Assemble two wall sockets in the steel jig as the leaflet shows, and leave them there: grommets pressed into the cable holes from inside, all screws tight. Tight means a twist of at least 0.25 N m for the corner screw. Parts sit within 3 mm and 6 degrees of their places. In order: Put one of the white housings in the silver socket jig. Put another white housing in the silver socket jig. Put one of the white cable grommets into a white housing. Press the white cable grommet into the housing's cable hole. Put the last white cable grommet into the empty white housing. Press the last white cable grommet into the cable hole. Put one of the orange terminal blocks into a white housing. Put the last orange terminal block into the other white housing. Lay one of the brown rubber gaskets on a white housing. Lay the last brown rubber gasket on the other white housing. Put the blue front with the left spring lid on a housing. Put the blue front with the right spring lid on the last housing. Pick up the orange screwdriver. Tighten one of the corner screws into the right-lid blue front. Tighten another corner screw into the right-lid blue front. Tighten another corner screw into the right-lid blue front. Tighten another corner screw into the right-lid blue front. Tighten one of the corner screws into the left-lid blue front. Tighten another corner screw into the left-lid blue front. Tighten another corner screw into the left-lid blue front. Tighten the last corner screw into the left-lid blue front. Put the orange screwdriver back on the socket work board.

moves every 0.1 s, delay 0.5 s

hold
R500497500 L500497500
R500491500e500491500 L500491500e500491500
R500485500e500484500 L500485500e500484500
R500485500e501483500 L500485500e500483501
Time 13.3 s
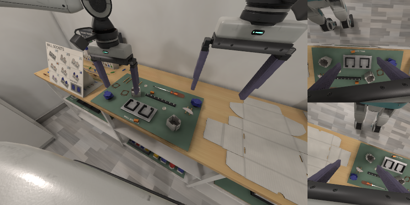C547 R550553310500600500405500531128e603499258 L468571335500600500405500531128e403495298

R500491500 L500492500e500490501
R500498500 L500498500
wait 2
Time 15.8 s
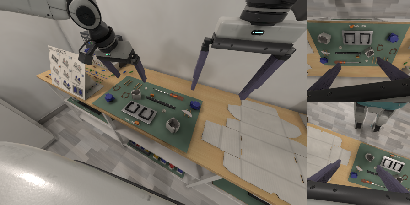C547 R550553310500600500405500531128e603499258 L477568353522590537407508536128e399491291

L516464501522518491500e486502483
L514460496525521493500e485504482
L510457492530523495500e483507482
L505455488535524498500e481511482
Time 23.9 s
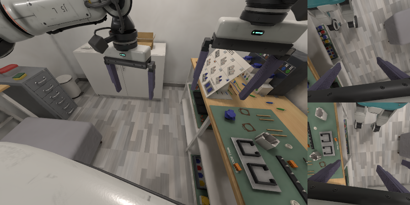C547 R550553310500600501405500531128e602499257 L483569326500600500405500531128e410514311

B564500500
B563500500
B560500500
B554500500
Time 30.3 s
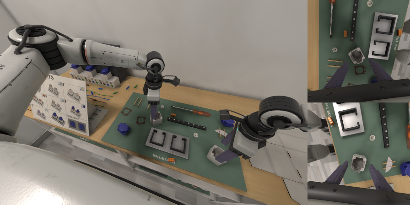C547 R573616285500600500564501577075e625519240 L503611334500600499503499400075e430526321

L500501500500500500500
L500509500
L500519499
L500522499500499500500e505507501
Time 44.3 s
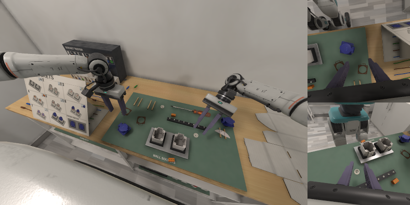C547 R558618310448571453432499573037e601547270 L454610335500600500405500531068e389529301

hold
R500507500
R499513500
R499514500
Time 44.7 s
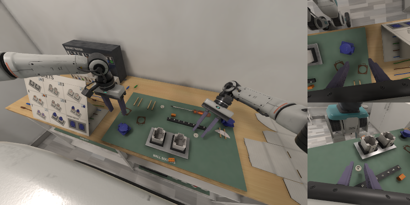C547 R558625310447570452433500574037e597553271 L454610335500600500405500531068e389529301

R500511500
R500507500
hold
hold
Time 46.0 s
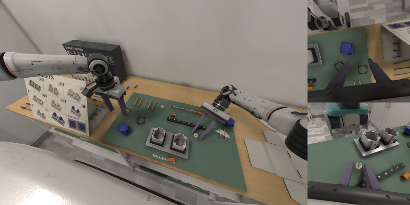C547 R558631310448571453433500574037e594556272 L454610335500600500405500531068e389529301

R500500500500500500496
hold
R500501500500500500496
hold
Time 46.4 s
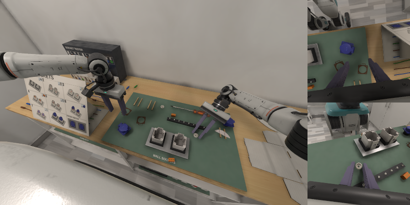C547 R558631310448571453433500574029e594556272 L454610335500600500405500531068e389529301

R500500500500500500496
hold
hold
R500497498504500495500
R499492495508500491505
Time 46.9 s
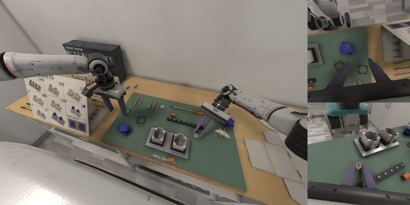C547 R558631310447571453433500574022e594556272 L454610335500600500405500531068e389529301

R499489493510500490500e533470484
R499489493509500490500
R499492491512500487500
R499495488516500483500
R499495486518500480500
R499496486519500478500
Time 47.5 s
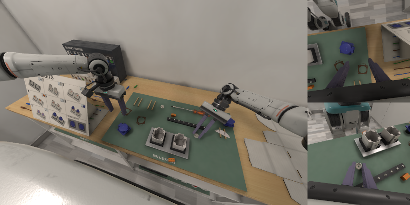C547 R558629309453577457433501574022e601551269 L454610335500600500405500531068e389529300

R499498484522500474500
R499500481525499471500
R499503480526499469500e467488528
R499505481527500469500e452513540
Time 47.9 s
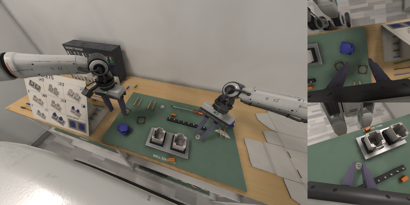C547 R558626306471592474433500575022e612538262 L454611335500600500405500531068e389529301

R499507484527501472500e436528544
R498508487525501475500e427538539
R497509491517500483500e440532525
R498509496508500493500e467514511
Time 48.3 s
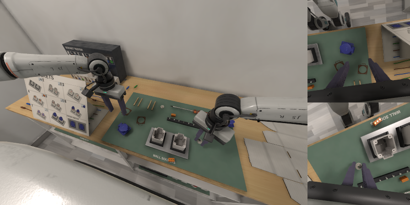C547 R558625299509599507433501574022e610523262 L454611335500600500405500531068e389529301

R500508499
hold
R500501500499500500500
hold
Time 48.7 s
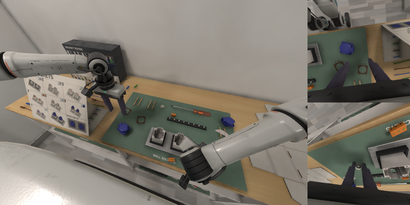C547 R557627291548577542433501575022e584532280 L454610335500600500405500531068e389529301

R500500500499500500510
hold
hold
hold
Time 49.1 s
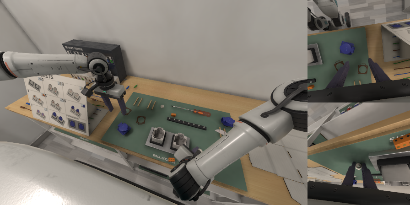C547 R557630290553570548433500575022e575537282 L454610335500600500405500531068e389529301

hold
R500488500501502501500
R500470500501504503500
R502470499500515509500
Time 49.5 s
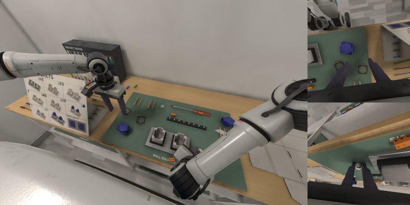C547 R557630290553571547433501574032e575536282 L454610335500600500405500531068e389529301

R504482498500530517500
R504494499501539523500 L500500500
R502501499502541524500
R501503499501541524500
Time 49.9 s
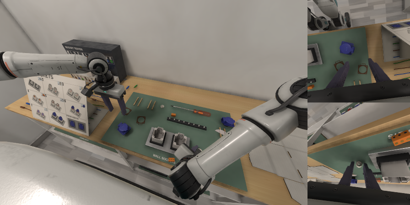C547 R556626290553571546435499576032e576535282 L454610335500600500405500531068e389529300

R500503500501541524500
R499503501501541524500
R499502502501540523500e537509467
R499506503501536521500
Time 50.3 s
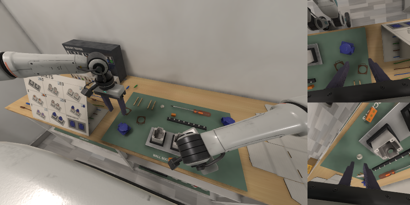C547 R558619290547585524477486596032e591529276 L454610335500600500405500531068e389529300

R498511503501530517500
R499510502501518510500
R500504501501507504500
R499501500
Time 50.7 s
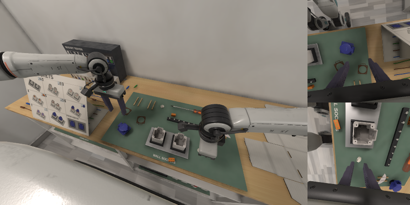C547 R558621290521598502544489589032e609534264 L454610335500600500405500531068e389529300

hold
hold
hold
R501506500500499500500
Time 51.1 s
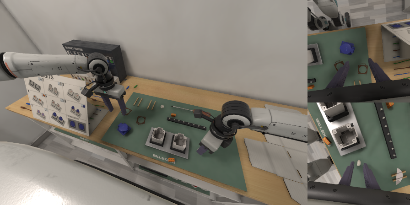C547 R557624291500600500575500567032e619539253 L454610335500600500405500531068e389529300

R501511501500498500500
R500512501
R500510500
R500510499
R500509500
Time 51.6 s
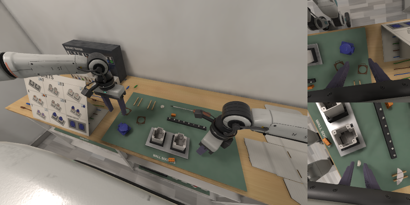C547 R557625291500600500575500566032e620540253 L454610335500600500405500531068e389529300

R500509501
R500509500
hold
R500503500
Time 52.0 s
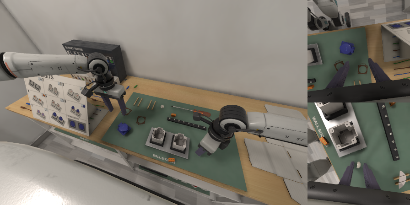C547 R557629291500600500574500568032e619542253 L454610335500600500405500531068e389529300

hold
hold
R500501500
R500499500
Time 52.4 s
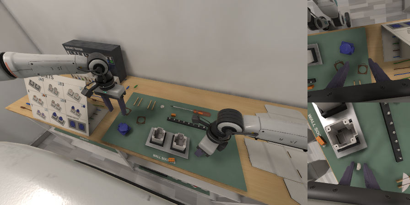C547 R557633291500600500574500568032e619544253 L454610335500600500405500531068e389529301

hold
hold
R500499500500500500497
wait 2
R500500500500500500497
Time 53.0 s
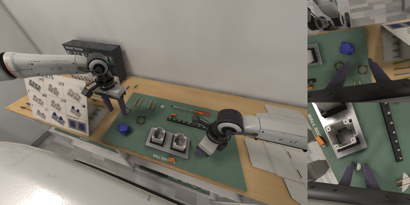C547 R557633291500600500574500568032e619544253 L454610335500600500405500531068e389529300

hold
R500500500500500500497
hold
R500500500500500500497
hold
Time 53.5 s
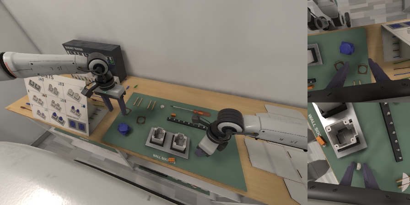C547 R557633291500600500574500568026e619544253 L454610335500600500405500531068e389529300

R500500500500500500497
hold
R500500500500500500497
hold
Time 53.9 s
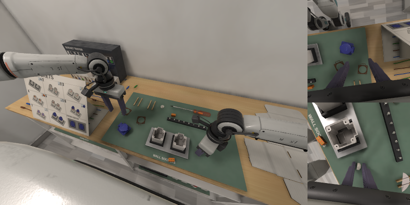C547 R557633291500600500574500568020e619544253 L454610335500600500405500531068e389529300

R500500500500500500497
hold
R500500500500500500497
hold
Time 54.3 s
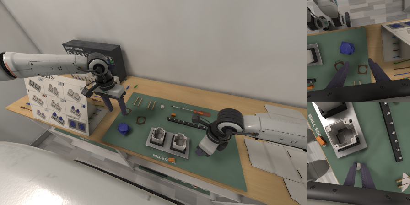C547 R557633291500600500574500568014e619544253 L454610335500600500405500531068e389529300

hold
R500500500500500500507
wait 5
R500480500
R498460502502498499500e503477499
R488456507512492492500e493473512
R478463514522486485500e476476528
R470475520529481481500e460483541
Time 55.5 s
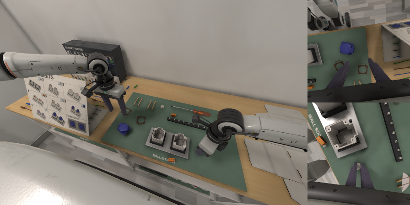C547 R557633291500600500574500568012e619544253 L454610335500600500405500531068e389529300

R467486522532479479500
R464490522533479479500
R465492519531480481500
R475501512521486488500e444503525
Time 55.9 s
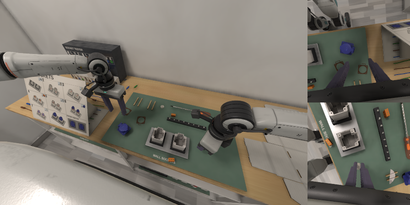C547 R554618293507599513567486573012e618537255 L454610335500600500405500531068e389529301

R488511506509493495500e467498512
R497510502e487497504
R500504500500500500500
R500501500
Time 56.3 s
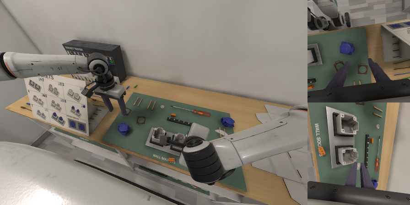C547 R539611302524576561532435569012e596533274 L454610335500600500405500531068e389529301

hold
R500501500
R500505500
R500509500
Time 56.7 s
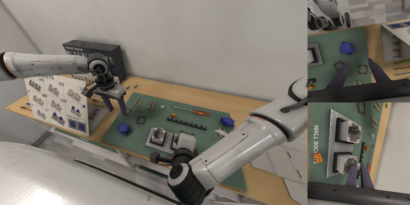C547 R534614305523564573519423561012e579534281 L454610335500600500405500531068e389529301

R500510500
R500509500500500500510
R500505500500500500505
R500501501500500500509
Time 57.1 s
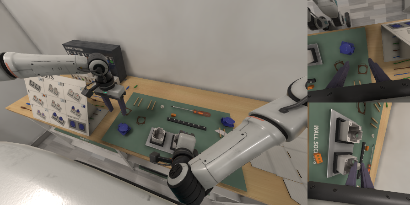C547 R535614305524564573520423561012e579534281 L454610335500600500405500531068e389529301

R500499501
R500498501500500500503
R501498501
R501498502
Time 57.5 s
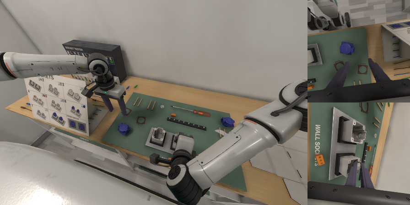C547 R535618305524564573520423561012e578536282 L454610335500600500405500531068e389529301

R500498502
R500498501500500500503
hold
R501500501499500500500
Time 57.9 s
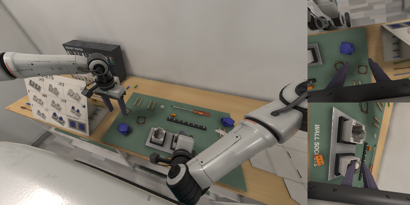C547 R535618305524564573519423561025e578536282 L454610335500600500405500531068e389529301

R501502501495500502500
R501503501492501503500
R500504501490500503500
R500505501489500504500
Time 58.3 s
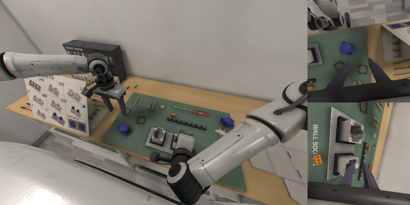C547 R535617306524564573520423561028e578536281 L454610335500600500405500531068e389529301

R500505501489500504500
R500504501489500503500
R500505501489500503500
R500506501490500504500
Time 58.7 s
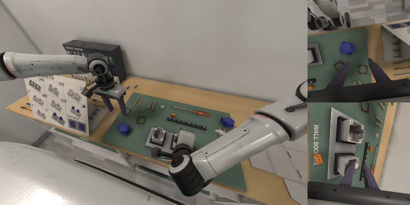C547 R535618306522571567522430567028e582534280 L454610335500600500405500531068e389529301

R501505500491500503500
R500505500492500503500
R500505500492500503500
R500506500490500503500
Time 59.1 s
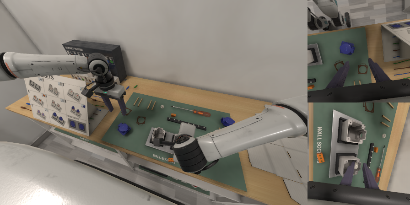C547 R535620307518582554525443578028e589531278 L454610335500600500405500531068e389529301

R500505501489500503500e506496497
R500503500489500504500
R500502500490500504500
R500502500490500504500
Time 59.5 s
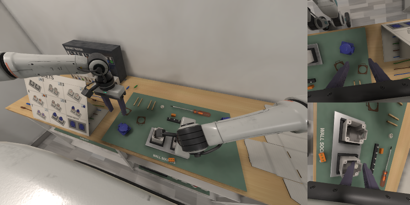C547 R535623307514590542528456585028e593530275 L454610335500600500405500531068e389529301

R500502500488500504500
R500503499487500504500
R499503499487500504500
R499502499488500504500
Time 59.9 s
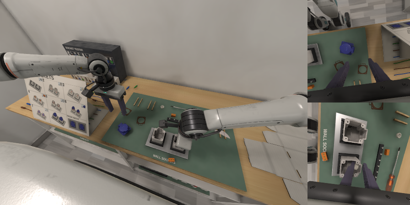C547 R535625307509596527530472591028e596529274 L454611335500600500405500531068e389529301

R500501500493500502500
hold
R500500500500500500500
hold
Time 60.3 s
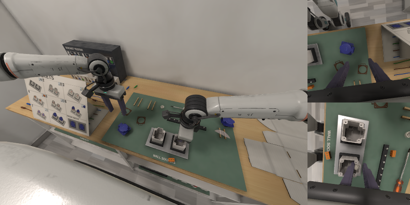C547 R535626307503600509531491595028e598531273 L454611335500600500405500531068e389529301

R500500500500500500496
R500499499
R499499498500500500492
R499499497
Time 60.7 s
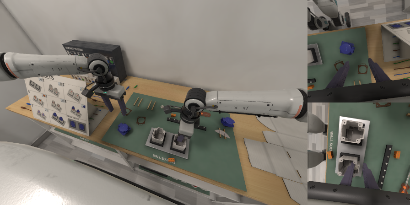C547 R535626307500600500531500595028e597533273 L454611335500600500405500531068e389529301

R500499498
R500499499
hold
hold
R500500500500500500480
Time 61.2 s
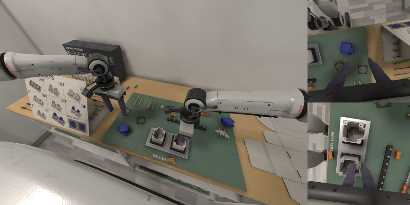C547 R535626306500600500531500595020e597533273 L454611335500600500405500531068e389529301

hold
hold
hold
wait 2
R500500501
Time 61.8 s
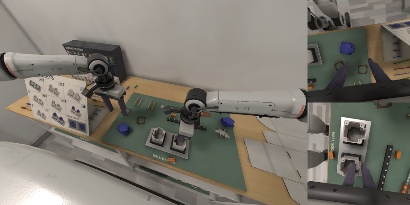C547 R535626306500600500531500595020e598533273 L454611335500600500405500531068e389529301

R501501502
R501501503
R502501505
R502501506
R502500507
